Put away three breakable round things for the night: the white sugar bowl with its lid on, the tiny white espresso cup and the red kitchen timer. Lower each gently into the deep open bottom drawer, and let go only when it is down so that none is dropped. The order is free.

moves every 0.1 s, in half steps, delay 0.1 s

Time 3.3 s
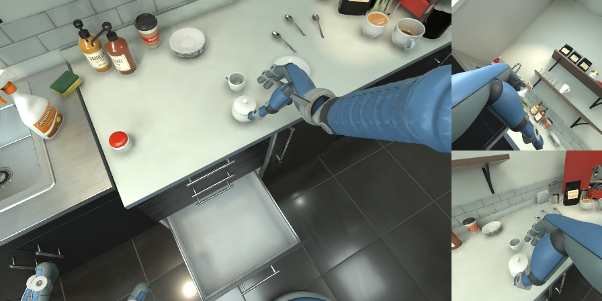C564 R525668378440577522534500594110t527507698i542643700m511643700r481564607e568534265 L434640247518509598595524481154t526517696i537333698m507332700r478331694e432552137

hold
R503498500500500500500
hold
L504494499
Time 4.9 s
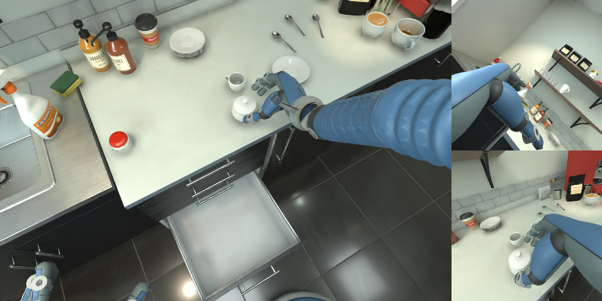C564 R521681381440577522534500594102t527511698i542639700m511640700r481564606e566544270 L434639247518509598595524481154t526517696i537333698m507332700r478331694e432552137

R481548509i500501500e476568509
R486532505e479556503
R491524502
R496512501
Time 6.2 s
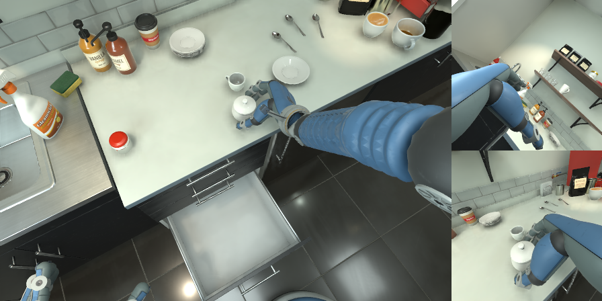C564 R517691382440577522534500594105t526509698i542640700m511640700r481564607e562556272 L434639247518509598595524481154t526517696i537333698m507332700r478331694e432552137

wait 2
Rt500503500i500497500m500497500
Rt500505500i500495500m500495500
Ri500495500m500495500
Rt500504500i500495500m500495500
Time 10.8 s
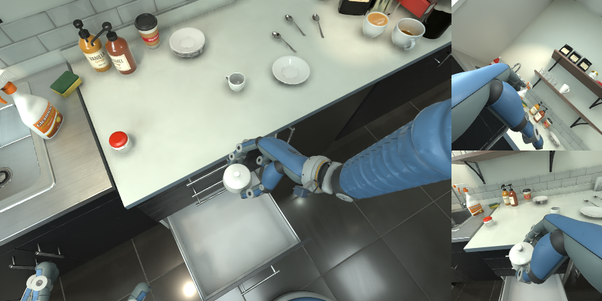C564 R508687316439577483472499596075t527522698i542623700m511624700r481569590e572535271 L434639247518509598595524481154t526517696i537333698m507332700r478331694e432552137

R453598434497464500500
R451604444499468501500
R450608451499470501500
R451612456499472501500e475624526
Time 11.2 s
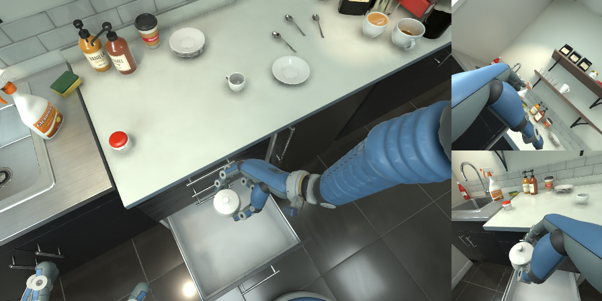C564 R499705304444577469452500588075t527522698i542623700m511624700r481569589e568551277 L434639247518509598595524481154t526517696i537333698m507332700r478331694e432552137

R451612458500472500500e474626516
R451612458501472501500e476630509
R449610460503472500500
R449612460503474500500
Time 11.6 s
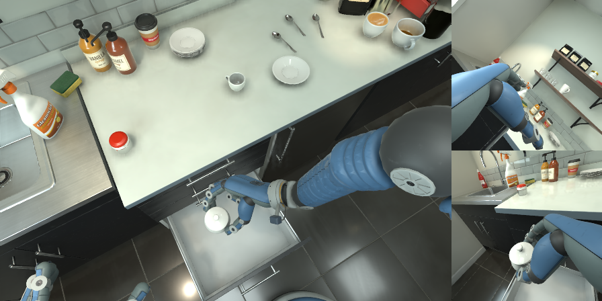C564 R490726296451576457436501577075t527522698i542623700m511624700r481569589e564572282 L434639247518509598595524481154t526517696i537333698m507332700r478331694e432552137

R452614463503476500500
R458616466504480502500
R466620472503484503500
R474622478503488503500
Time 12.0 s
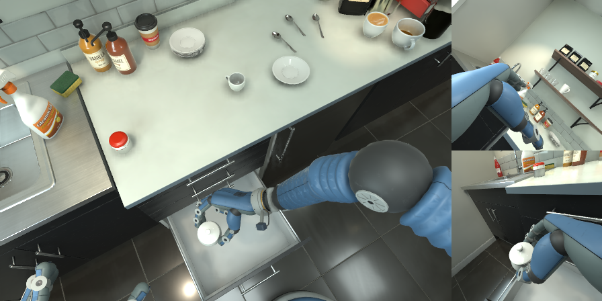C564 R481749288460576449423502563075t527522698i542623700m511624700r481569589e563600282 L434639247517509598595524481154t526517696i537333698m507332700r478331694e432552137

R484624485504494502500
R493620493504500502500
R499606496
R503590500
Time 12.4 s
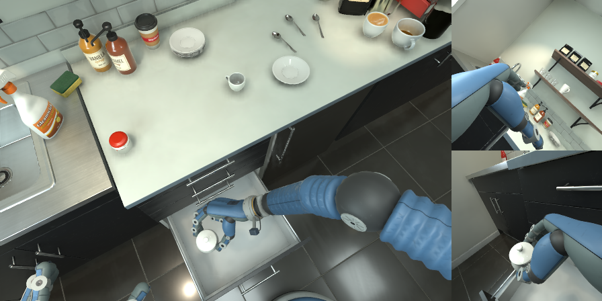C564 R479769286463576446419502559075t527522698i542623700m511624700r481569590e566620280 L434639247518509598595524481154t526517696i537333698m507332700r478331694e432552137

R503566500
R503546500
R503522500
hold
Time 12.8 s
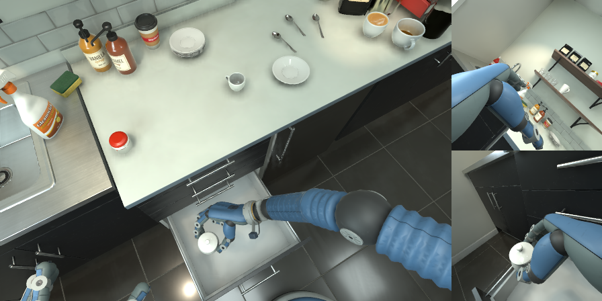C564 R479781286461576447420501560075t527522698i542623700m511624700r481569590e571638275 L434639247518509598595524481154t526517696i537333698m507332700r478331694e432552137

R501498501503502500500
hold
hold
hold
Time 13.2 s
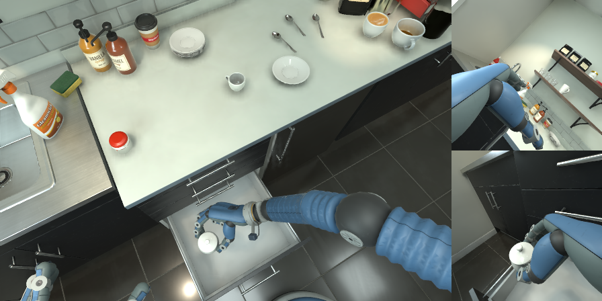C564 R478782286461576448421501561075t527522698i542623700m511624700r481569589e571638275 L434639247518509598595524481154t526517696i537333698m507332700r478331694e432552137

R504498499 L504500499
R504504499e499522490 L504508499e501516510
R504514499e499532490 L504516499e501524510
R503524497e499542493 L503526500e500534508
R503532497e503550494 L503532500e500542506
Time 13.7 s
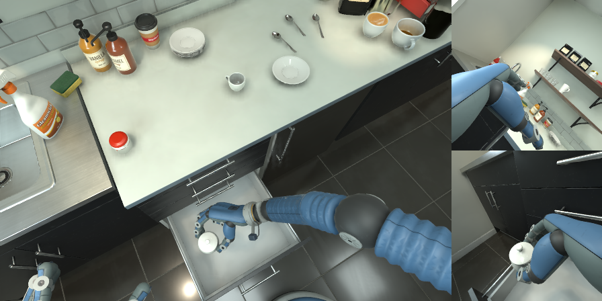C564 R479784286461576449421501561075t527522698i542623700m511624700r481569589e571641274 L434642247518509598595524481154t526517696i537333698m507332700r478331694e433555138

R504540499e506558495 L503542500e498552507
R504548499e507568493 L504550499e497560508
R504554499e509574492 L504556499e497564511
R503552500e507572493 L504554499e498562510
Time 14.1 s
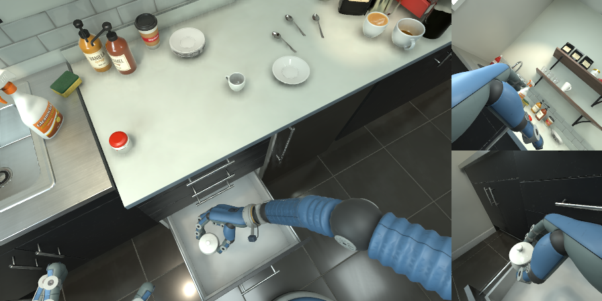C564 R479793286461576448421501561075t527522698i542623700m511624700r481569589e571650274 L434650247518509598595524481154t526517696i537333698m507332700r478331694e432564138

R501548501e506568495 L503552500e498560507
R503544500e504562496 L503546500e498556504
R503544497e503562494 L501546499e500556506
R503544497e503562494 L503546497e500554506
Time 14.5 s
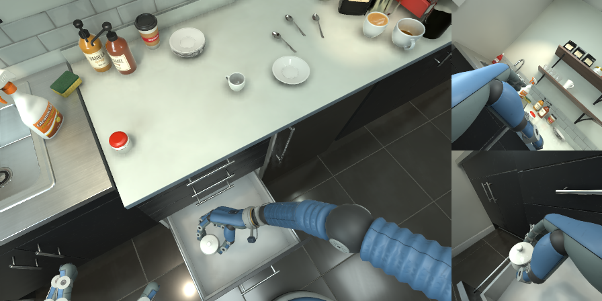C564 R479802286461576448421501561075t527522698i542623700m511624700r481569589e572660274 L434660247518508598595524481154t526517696i537333698m507332700r478331694e432573138

R501542499e502560496 L504546499e500554506
R501544499e504560496 L504546499e500556506
R503542500e503560497 L503544500e500554506
R504546499e504564496 L503548500e500556506
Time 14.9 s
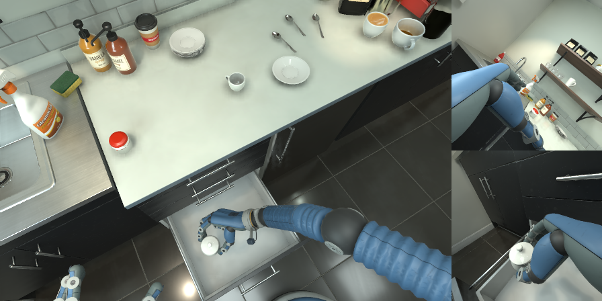C564 R478810286461576448421501561075t527522698i542623700m511624700r481569589e571667274 L434668247518508598595524481154t526517696i537333698m507332700r478331694e432580138

R503544500e503562494 L503546500e500556506
R501544499e503560494 L503546500e500554506
R501544499e503562494 L503546500e500556506
R503544497e504562496 L504546499e500556506
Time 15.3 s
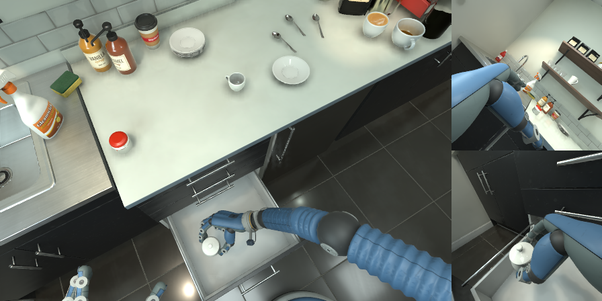C564 R479819286461576448421501561075t527522698i542623700m511624700r481569589e572676274 L434677247518508598595524481154t526517696i537333698m507332700r478331694e432589138

R504544499e504562496 L504546499e500556506
R503542500e504560496 L503544497e500554506
R503542500e503558494 L501544499e500552506
R501542499e502558496 L503544500e500552506
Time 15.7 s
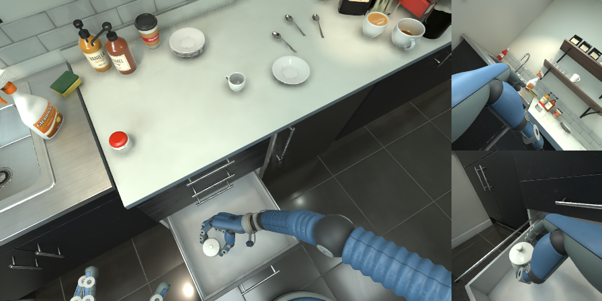C564 R479829286461576448421501561075t527522698i542623700m511624700r481569589e572687274 L434687247518508598595524481154t526517696i537333698m507332700r478331694e432600138

R503544497e503562494 L503546500e500556506
R501544499e504560496 L503546500e500554506
R503546500e504562496 L503546500e500556506
R503546500e503562497 L503548500e500556506
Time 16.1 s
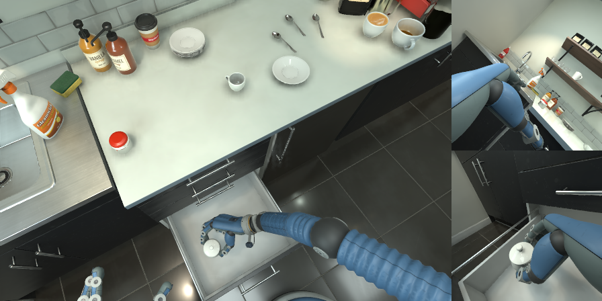C564 R479837286461576448421501561075t527522698i542623700m511624700r481569589e572693274 L434694247518509598595524481154t526517696i537333698m507332700r478331694e432607138

R503546500e503562497 L504548499e498556504
R501544499e502560496 L503546497e498556504
R501544499e503562494 L503548497e498556504
R501544499e503558494 L501546499e500554506
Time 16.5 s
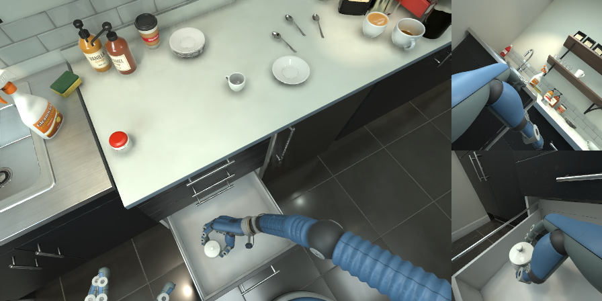C564 R479847286461576449421501561075t527522698i542623700m511624700r481569589e572705274 L434704247518508598595524481154t526517696i537333698m507332700r478331694e432618138

R501546499e504562496 L503548500e500556506
R503546500e503562497 L503548500e500556506
R503546500e503562497 L503548500e500558506
R503546500e503560497 L503548500e498556504
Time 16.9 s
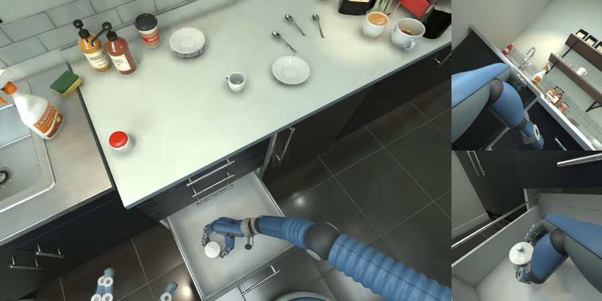C564 R479855286461576448421501561075t527522698i542623700m511624700r481569589e572712274 L434712247518509598595524481154t526517696i537333698m507332700r478331694e432625138

R501542499e500556497 L503544500e500554503
R501536499e497548500 L503536500e503548500
R501526499e497538500 L501528499e501538501
R501516499e501532499 L501518499e504528502
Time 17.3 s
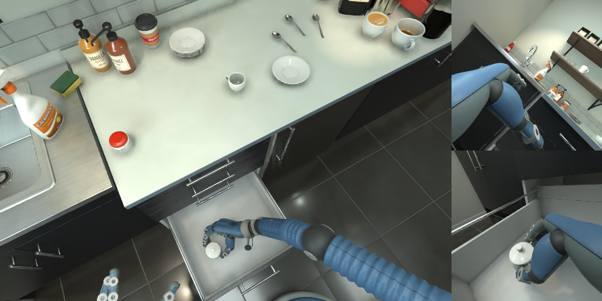C564 R479864286461576449421500561075t527522698i542623700m511624700r481569589e571721274 L434722247518508598595524481154t526517696i537333698m507332700r478331694e433635138

R501508499e503524497 L501508499
R504502499 L504502499
Rt501521498
hold
